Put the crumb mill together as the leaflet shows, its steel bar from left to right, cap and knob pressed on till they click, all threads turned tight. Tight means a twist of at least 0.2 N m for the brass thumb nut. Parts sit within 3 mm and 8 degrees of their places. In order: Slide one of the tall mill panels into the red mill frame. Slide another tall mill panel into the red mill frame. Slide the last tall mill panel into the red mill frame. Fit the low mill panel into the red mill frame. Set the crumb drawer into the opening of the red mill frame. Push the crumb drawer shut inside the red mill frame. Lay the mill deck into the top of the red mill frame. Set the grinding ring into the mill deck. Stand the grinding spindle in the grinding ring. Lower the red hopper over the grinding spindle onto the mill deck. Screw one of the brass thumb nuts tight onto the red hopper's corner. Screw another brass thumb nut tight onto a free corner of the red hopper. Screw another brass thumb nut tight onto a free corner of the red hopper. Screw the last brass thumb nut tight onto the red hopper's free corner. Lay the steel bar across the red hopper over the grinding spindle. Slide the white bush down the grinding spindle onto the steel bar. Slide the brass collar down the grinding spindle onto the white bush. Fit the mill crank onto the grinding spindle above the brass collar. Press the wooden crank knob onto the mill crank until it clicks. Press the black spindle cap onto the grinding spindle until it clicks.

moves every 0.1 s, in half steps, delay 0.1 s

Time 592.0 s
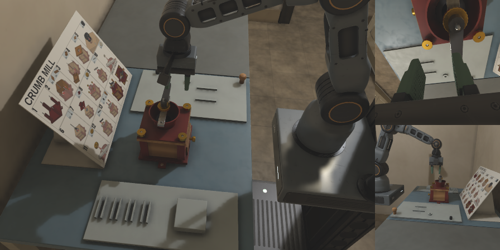C550 R500644408500600500401500511044e578564394

R576536574500502500500
R576538574
R574538573
R574536573
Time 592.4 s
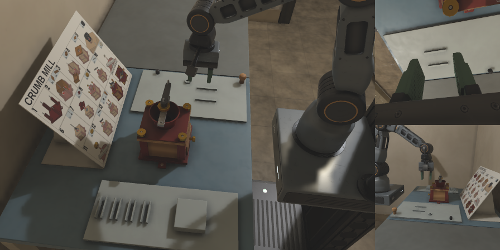C550 R516652424500600499401500511044e586562397

R574536573
R576536574
R574536576501502499500
R574536576
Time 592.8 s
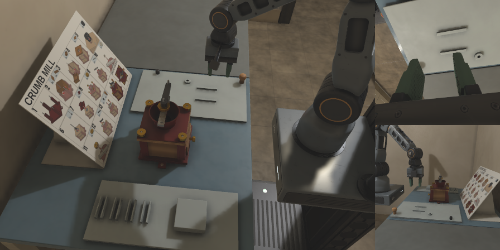C550 R532660440500600499401500512044e589562400

R574538573
R574538573
R574542573
R568544568
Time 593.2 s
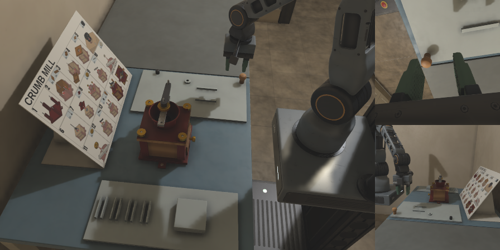C550 R548669456500600499401500512044e589563406

R547546549
R526540528
R508524512
R501508504
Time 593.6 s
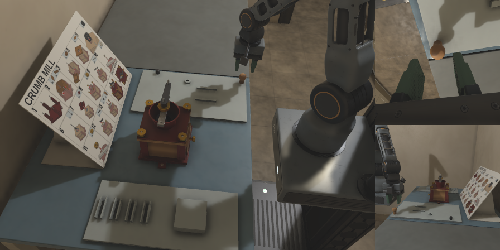C550 R555677463500600499401500512044e587565413

hold
R500500500
R500502500
R500514500
R499526501
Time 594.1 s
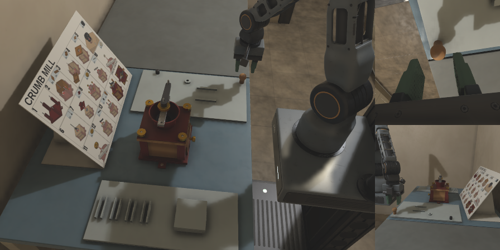C550 R555678463500600500401500512044e587566414

R499540501500502500500
R499548501
R500544500
R500534500
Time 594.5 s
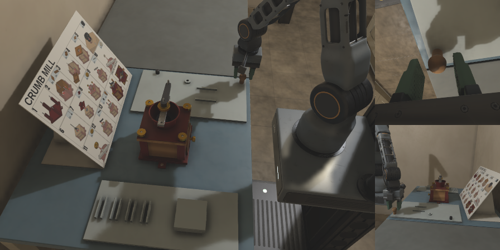C550 R555687463500600500401500513044e583569420

R500518500
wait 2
R500500500500500500460
R500500500500500500460
R500500500500500500460
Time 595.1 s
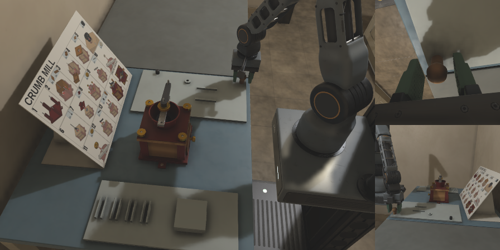C550 R555689463500600500401500513044e582570422

hold
R500500500500500500465
hold
hold
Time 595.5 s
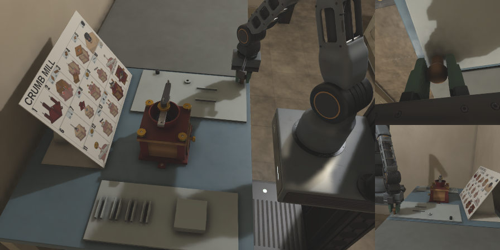C550 R555689463500600500401500513026e582570422

hold
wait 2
R497480497
R489458491500504500500
R466442474500516500500
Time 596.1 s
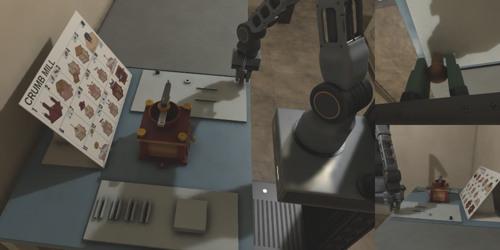C550 R554685462500600500401500514026e583568419

R443436458500526500500
R429436449499532501500
R425442444499534501500
R422444444497534500500
